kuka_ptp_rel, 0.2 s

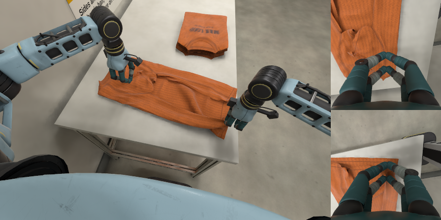R joints 59 53 -74 116 70 -90 -107, 407 -183 883, -1 1 -100, -98 20 1, 0, tips 19 -1 131, 19 8 132, -19 8 132, -19 -6 132. L joints 68 54 -71 99 78 -93 32, 488 252 936, 0 0 -100, -98 20 0, 0, tips 18 5 130, 19 -5 131, -19 -3 131, -19 6 131. Torso joints 716. Base. Head 12 60. Camera 119 14 1399, 48 10 -87, 20 -98 0

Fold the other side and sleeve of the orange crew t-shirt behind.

R: PTP_REL {A1 -0.40, A2 -1.22, A3 -0.70, A4 -3.78, A5 -1.41, A6 1.61, A7 -3.27}
L: PTP_REL {A1 0.00, A2 0.03, A3 0.01, A4 0.05, A5 0.00, A6 0.00, A7 0.02}
L: GRIP(0.5)
